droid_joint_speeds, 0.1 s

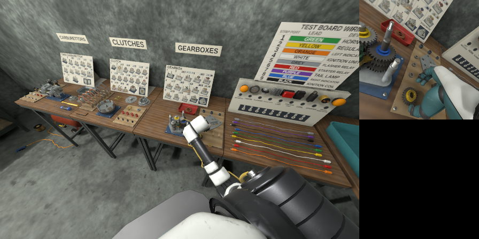R joints 4 16 104 -15 -87 55, 427 -391 59, 0 0 -100, 57 -82 0, 55, tips 15 11 125, 24 82 126, 6 82 126, -10 40 65, -22 39 60. Torso joints 434. Base. Head -29 46. Camera 63 -43 688, 61 -33 -72, -48 -88 0

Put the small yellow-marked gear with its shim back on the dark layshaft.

[0.00, 0.00, 0.00, 0.00, 0.00, 0.00, 0.42, 0.000, 0.000, 0.000, 0.000, 0.000, 0.000, 0.000, 0.000, 0.000, 0.000, 0.000, 0.000, 0.000, 0.000, 0.000, 0.000, 0.000, 0.000, 0.00, 0.00, 0.00]
